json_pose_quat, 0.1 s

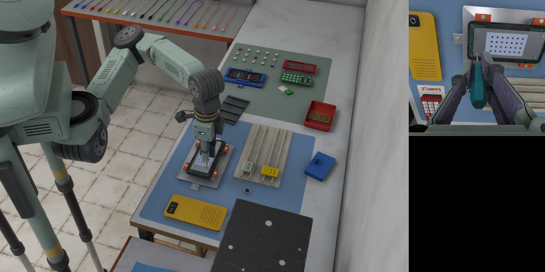R 553 -5 107, 0 0 -100, 46 89 0, 12. Base. Camera 399 -782 926, 14 71 -69, 98 -19 -1
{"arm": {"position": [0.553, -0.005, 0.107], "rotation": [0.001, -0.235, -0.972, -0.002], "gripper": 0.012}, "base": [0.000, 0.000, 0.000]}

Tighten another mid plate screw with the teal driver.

{"arm": {"position": [0.553, -0.006, 0.107], "rotation": [0.002, 0.003, -1.000, 0.003], "gripper": 0.000}}
